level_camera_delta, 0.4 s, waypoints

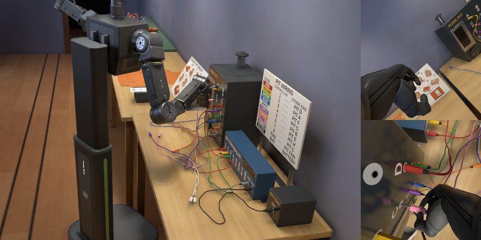R 192 766 1922, 32 28 91, -6 96 -28, 2, tips 12 28 90, 16 47 91, 6 38 53, -8 36 47, -19 35 43. L -219 640 2286, 33 94 7, -92 34 -21, 13, tips 14 -22 90, 14 -58 92, 5 -37 62, -8 -34 55, -18 -33 50. Base. Camera 994, 2 42 91, 100 -5 0

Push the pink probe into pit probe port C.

R506497502525500506499t505516492i504485490m500500500r500500500l500500500 L501500500500500500501t500500500i500500500m500500500r500500500l500500500 B500500500
